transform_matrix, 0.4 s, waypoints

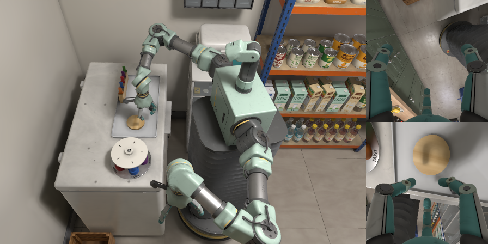R 418 -248 90, 1 0 -100, -49 -87 0, 54, tips 0 -35 146, 31 18 147, -30 18 147. L 359 362 289, 0 0 -100, 0 -100 0, 142, tips 0 82 147, 71 -41 147, -71 -41 147. Base. Camera 455 731 1275, -15 -59 -79, -98 21 3
right matrix: 0.870 -0.494 0.007 0.418 -0.494 -0.870 0.000 -0.248 0.006 -0.003 -1.000 0.090; gripper: 0.054; thumb: 0.000 -0.035 0.146; index: 0.031 0.018 0.147; middle: -0.030 0.018 0.147
left matrix: 1.000 0.001 -0.002 0.359 0.001 -1.000 -0.001 0.362 -0.002 0.001 -1.000 0.289; gripper: 0.142; thumb: 0.000 0.082 0.147; index: 0.071 -0.041 0.147; middle: -0.071 -0.041 0.147
base: 0.000 0.000 0.000

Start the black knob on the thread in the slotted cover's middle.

right matrix: 0.993 -0.118 0.000 0.372 -0.118 -0.993 -0.003 -0.345 0.001 0.003 -1.000 0.055; index: 0.030 0.017 0.147
left matrix: 1.000 0.001 -0.002 0.359 0.001 -1.000 0.000 0.361 -0.002 0.000 -1.000 0.289
